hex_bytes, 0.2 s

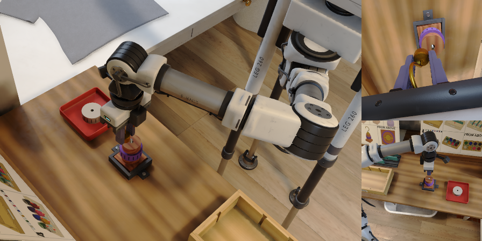R -34 805 604, 0 100 -1, 63 1 78, 24. Base. Camera 1784, 9 77 63, 99 -12 0

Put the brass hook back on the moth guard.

7EE8AE88380381978CFF0800800800
